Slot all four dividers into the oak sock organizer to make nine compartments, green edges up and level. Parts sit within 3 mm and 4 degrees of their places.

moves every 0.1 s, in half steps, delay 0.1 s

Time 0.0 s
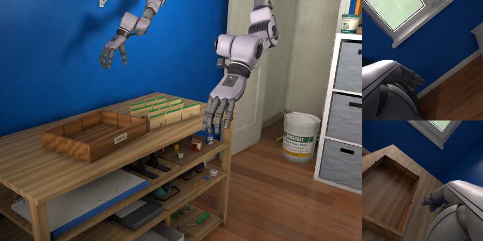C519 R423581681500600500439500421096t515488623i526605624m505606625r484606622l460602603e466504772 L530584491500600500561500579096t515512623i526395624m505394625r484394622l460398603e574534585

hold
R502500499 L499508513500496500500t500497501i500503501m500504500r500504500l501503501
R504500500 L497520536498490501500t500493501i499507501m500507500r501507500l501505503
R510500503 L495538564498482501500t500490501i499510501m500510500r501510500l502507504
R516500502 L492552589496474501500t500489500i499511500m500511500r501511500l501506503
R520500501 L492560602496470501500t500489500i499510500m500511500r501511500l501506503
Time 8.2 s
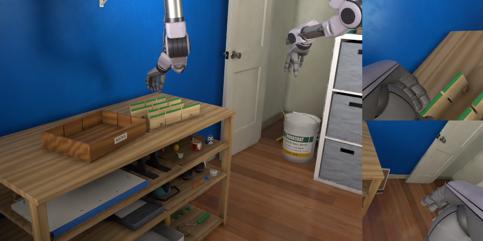C519 R627581661500600500497500600096t515488623i526605624m505606625r484606622l460602603e644511560 L471618709495600506554508417017t515469624i522437625m505437625r488436622l468435609e497547609

L500550481
L501552485500498500500
L501552490
L501546496t500498500i500501500m500502500r500502500l500502500
L498536499t500495500i500504500m500505500r500505500l501505500
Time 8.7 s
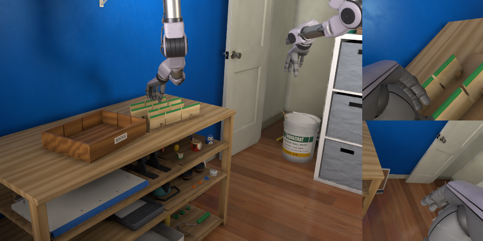C519 R627581661500600500497500600096t515488623i526605624m505606625r484606622l460602603e644511560 L471631705495600506556508417017t515469624i522437625m505437625r488436622l468435609e494547611

L498526499t500495500r500505500l501505500
L500514500t500495500i500504500m500505500r500505500l501505500
Lt500495500i500504500m500505500r500506500l501506500
Lt500495500i500504500m500505500r500506500l501506500
Lt500495500i500504500m500505500r501506500l501506500
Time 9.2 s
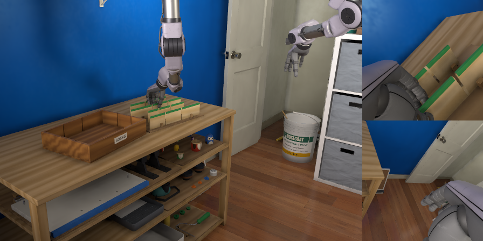C519 R627581661500600500497500600096t515488623i526605624m505606625r484606622l460602603e644511560 L471638705495600506556508417006t515463625i521442625m505443625r488443622l470442610e492547614

Lt499500500m500505500
Lt501485494i499507497m500503498r500503500
Lt503471486i499514494m500506496
L500498500t506460477i498519490m500508494
L499494502t506464479m500510494r500504498
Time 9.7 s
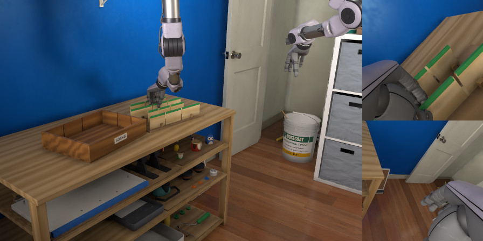C519 R627581661500600500497500600096t515488623i526605624m505606625r484606622l460602603e644511560 L471638705495600506556508417000t515459624i521444625m505447625r489449622l471448610e492547614

L500490500i498521490m500511494r501508496l500501500
L500480500t505466480
L500468500r501507497
L502450501
L500436500
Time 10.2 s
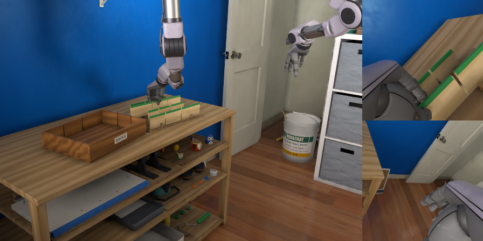C519 R627581661500600500497500600096t515488623i526605624m505606625r484606622l460602603e644511560 L471633705495600506556508417000t515458623i521444625m505447625r489450622l471449610e494547611

L500430500
L500432500
L500458500
hold
hold
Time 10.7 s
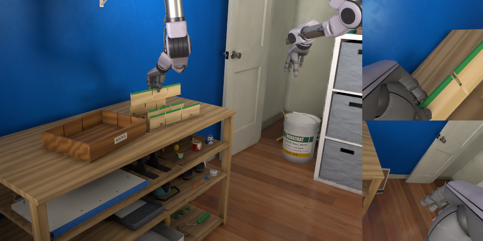C519 R627581661500600500497500600096t515488623i526605624m505606625r484606622l460602603e644511560 L471617705495600506556508417000t515458623i521443625m505447625r489450622l471449610e498547605

hold
Li498522489
hold
L496500492500508500500
L486498479500522500500
L473498462500538500500
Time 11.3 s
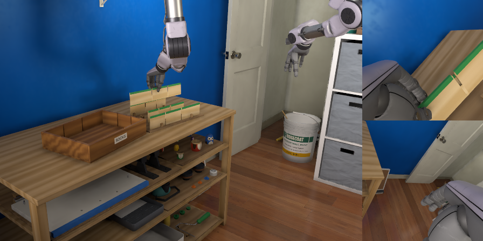C519 R627581661500600500497500600096t515488623i526605624m505606625r484606622l460602603e644511560 L470617704495600506552508415000t515458623i521444625m505447625r489450622l471449610e497547604

L462498443502554501500
L456498435502564501500
L452498428503572499500
L453496432503572499500
L455496433501572498500
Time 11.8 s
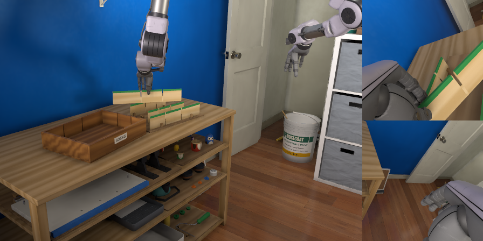C519 R627581661500600500497500600096t515488623i526605624m505606625r484606622l460602603e644510560 L459616687499600510498510400000t515458623i521444625m505447625r489450622l471449610e476543586

L453496430501572498500
L453496432501570498500
L453498432499570497500
L452496429499572496500t505466481
L452496429499572496500
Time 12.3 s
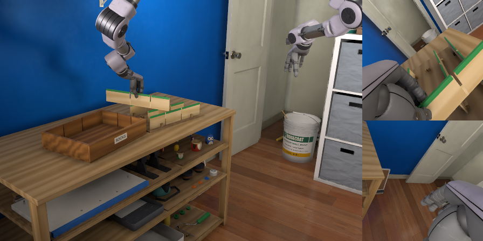C519 R627581661500600500497500600096t515488623i526605624m505606625r484606622l460602603e644510560 L447616668506599509436511424000t515458623i521444625m505447625r489450622l471449610e440526581

L451496431499574496500
L451496431499574496500
L449496431499574497500
L450498427497574497500
L450498429496574499500
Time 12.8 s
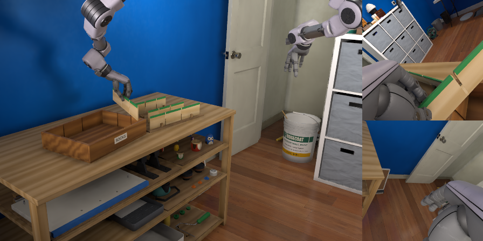C519 R627581661500600500497500600096t515488623i526605624m505606625r484606622l460602603e644510560 L435614649513599503403513482000t515458623i521444625m505447625r489450622l471449610e425517590

L452498429496574499500
L453498432496570499500
L455500433496568501500
L459504438496562501500
L467510447496554501500
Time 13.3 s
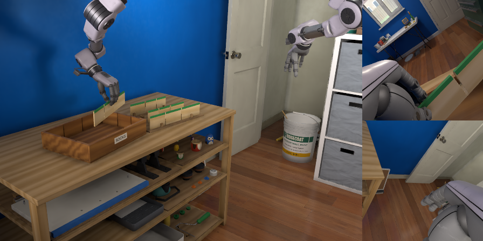C519 R627581661500600500497500600096t515488623i526605624m505606625r484606622l460602603e644511560 L422614630513599493412515546000t515458623i521444625m505447625r489450622l471449610e426519595

L474516462496540501500
L485518476496526501500
L491510489
hold
Lt506467482i498523489r501507496
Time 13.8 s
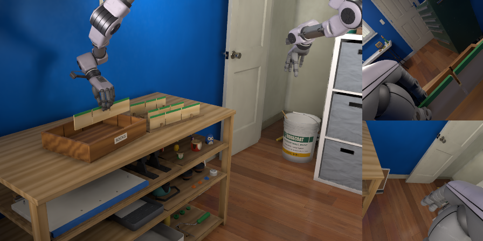C519 R627581661500600500497500600096t515488623i526605624m505606625r484606622l460602603e644511560 L418617623511599488428517567000t515458623i521444625m505447625r489450622l471449610e431524596

L500500500499500502500
hold
hold
L506502483499502502500
L513502466
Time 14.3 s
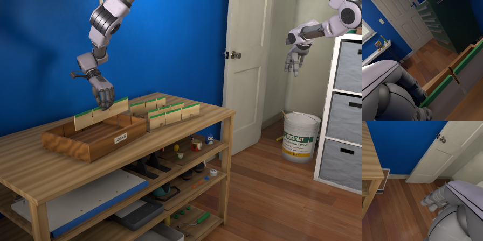C519 R627581661500600500497500600096t515488623i526605624m505606625r484606622l460602603e644511560 L418617623510599488428516567000t516458624i521444625m505447625r489451621l471449610e431524596

L518504451499502502500
L518504451499502502500r500505498
L517502453499502502500
L514502465
L506504481
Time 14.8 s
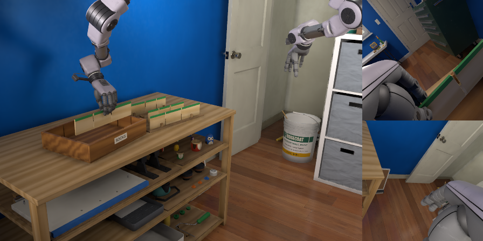C519 R627581661500600500497500600096t515488623i526605624m505606625r484606622l460602603e644511560 L422618610508599487429515569000t516458624i521444625m505447625r489451621l471449610e430520586

L504508495
L500510500
L500508500
L497506501
L495504503500498500500
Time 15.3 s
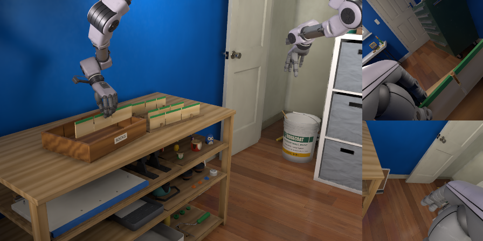C519 R627581661500600500497500600096t515488623i526605624m505606625r484606622l460602603e644511560 L423620609508599487429515569000t516458624i521444625m505447625r489451621l471449610e432521585

L497504501
L503504499500502500500t504467481
L503506497
L501506498500498500500
L500508500
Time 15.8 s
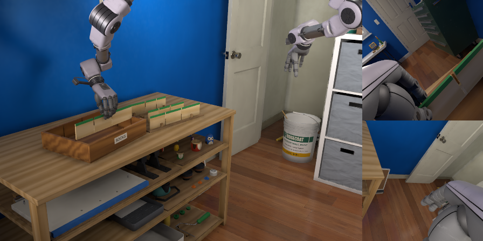C519 R627581661500600500497500600096t515488623i526605624m505606625r484606622l460602603e644511560 L423622608508599487429515569000t516458624i521444625m505447625r489451621l471449610e433523585

L501508503502500501500
L499506504502502501500
L494504504500504500500
L499502502500500500500
L504502499
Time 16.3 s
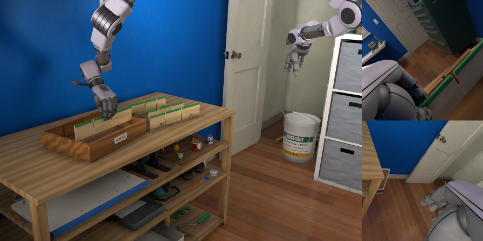C519 R627581661500600500497500600096t515488623i526605624m505606625r484606622l460602603e644511560 L422624609508599487429515569000t516458624i521444625m505447625r489451621l471449610e434524587

L501504496
L499506497
L498502499501500498500
hold
hold
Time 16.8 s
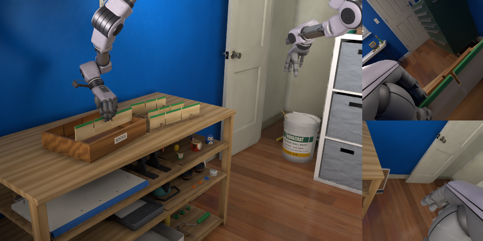C519 R627581661500600500497500600096t515488623i526605624m505606625r484606622l460602603e644511560 L422624609509599488429515569000t516458624i521444625m505447625r489451621l471449610e435525587

hold
L499510497504500501500
L499520497506500500500
L501526498504500499500t504467482i498524488m500509495
L500530500
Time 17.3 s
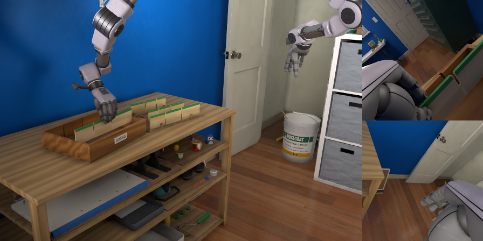C519 R627581661500600500497500600096t515488623i526605624m505606625r484606622l460602603e644511560 L422627608509599490429513569000t516458624i521444625m505447625r489451621l471449610e436525587

L500532500
L498532499
L500530500
L500524500
L499518502
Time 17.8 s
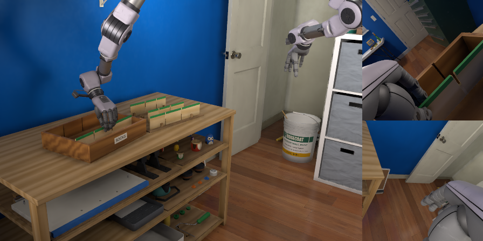C519 R627581661500600500497500600096t515488623i526605624m505606625r484606622l460602603e644511560 L422636608509599491429513569000t516458624i521444625m505447625r489451621l471449610e441532595

L500514500
hold
L500504500
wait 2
E505524
E519523
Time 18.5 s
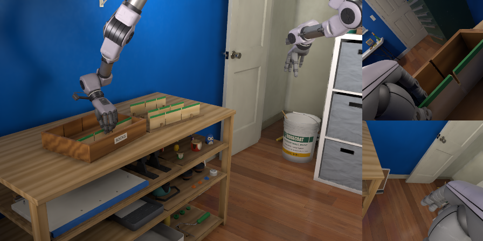C519 R627581661500600500497500600096t515488623i526605624m505606625r484606622l460602603e644511560 L422638608509599491429513569000t516458624i521444625m505447625r489451621l471449610e443534598

E541521
E566519
E592516
E616512
E636508
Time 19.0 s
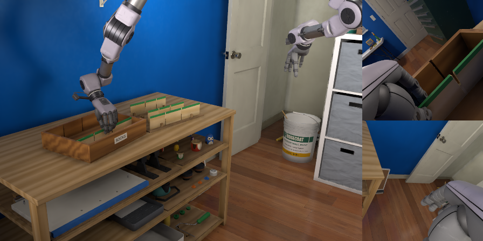C519 R627581661500600500497500600096t515488623i526605624m505606625r484606622l460602603e644511560 L422638608509599491429513569000t516458624i521444625m505447625r489451621l471449610e443534598

E653504
E664500
E673495
Lt503468483 E676491
E673488
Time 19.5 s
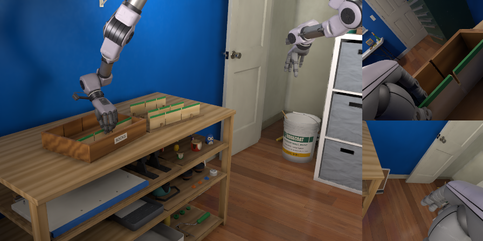C519 R627581661500600500497500600096t515488623i526605624m505606625r484606622l460602603e644511560 L422638608509599491429513569000t516458624i521444625m505447625r489451621l471449610e443534598

E666487
E653488
E638489
E618491
E594492
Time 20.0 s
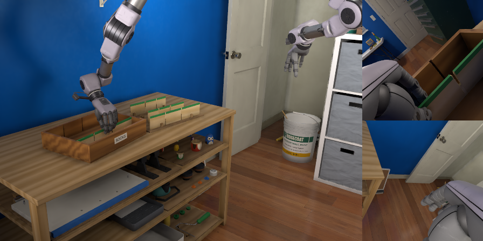C519 R627581661500600500497500600096t515488623i526605624m505606625r484606622l460602603e644511560 L422638608509599491429513569000t515458624i521444625m505447625r489451621l471449610e443534598

E567494
E539497
hold
hold
hold
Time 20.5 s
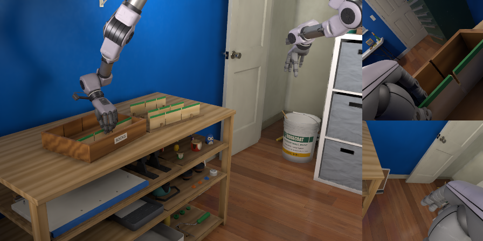C519 R627581661500600500497500600096t515488623i526605624m505606625r484606622l460602603e644511560 L422638608509599491429513569000t515458624i521444625m505447625r489451621l471449610e443534598

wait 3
L500502500t503474487i498520490m500507496r500504498
Lt501490496i499508497m500503499r500502499
Lt500501500i500499500m500499500r500499500
Ll500499500
L500500500i500499500m500499500r500499500l500498500
L500494500t500500499m500499500r500499500
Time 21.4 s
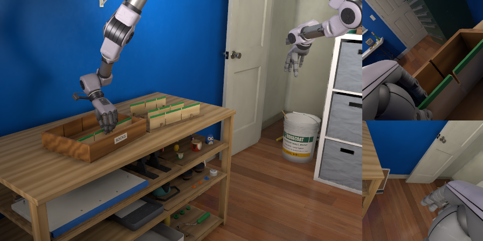C519 R627581661500600500497500600096t515488623i526605624m505606625r484606622l460602603e644511560 L422638608509599491429513569001t515460624i521442626m505446625r489450622l471449610e443534598

L498476501t500502500i500498500m500497500r500497500l499497500
L498456501500498500500t500507500i501494500m500493500r499492500l499495500
L503444510500492500500t500509500i501492499m500492500r499492499l498491500
L510442524502482499500t500507500i501495499r499491500l499493500
L518456551502460499500i500499500r499493500l499494500
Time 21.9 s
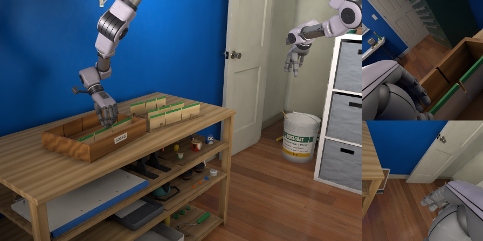C519 R627581661500600500497500600096t515488623i526605624m505606625r484606622l460602603e644510560 L422630609508599491427512567013t515466624i522437625m505440625r488443621l470443609e437528590

L525474573500442500500t500501501i500502501l499496500
L532488590502432499500
L533498596502426499500
L531502597502424499500
L534500597503424501500
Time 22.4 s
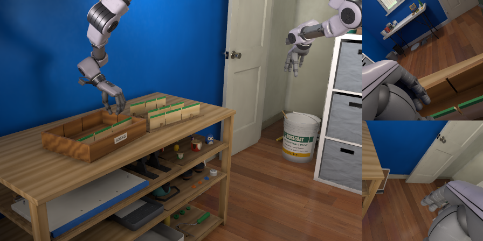C519 R627581661500600500497500600096t515488623i526605624m505606625r484606622l460602603e644511560 L429623629511599497403511521018t515470625i522436626m505437625r488436621l468436609e430522590

L533500596503426501500
L534500597503424501500
L535502599501422502500
L535502595501424502500
L536502597503424501500
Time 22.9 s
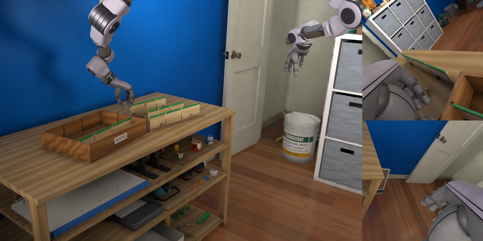C519 R627581661500600500497500600096t515488623i526605624m505606625r484606622l460602603e644511560 L438623656508600504412509453018t515470625i522437626m505437625r488436621l468436609e432523589

L535502595503426501500
L535500599501424502500
L536500601501422502500
L535498599502424504500
L534498597502426504500
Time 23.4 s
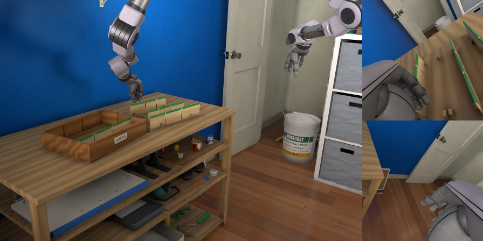C519 R627581661500600500497500600096t515488623i526605624m505606625r484606622l460602603e644511560 L447624682503600507464508407018t515470625i522437626m505437625r488436621l468436609e452536589

L534500597501426502500
L535500595501430502500
L534502589502434504500
L533506582501438502500
L527510567501452502500
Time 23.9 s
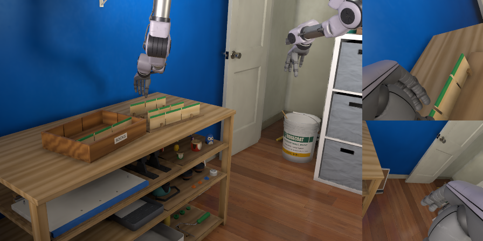C519 R627581661500600500497500600096t515488623i526605624m505606625r484606622l460602603e644511560 L456624707497600507530508405018t515470625i522437626m505437625r488436621l468436609e480547607

L518514551501464502500
L509514525499480503500
L505506509
hold
hold
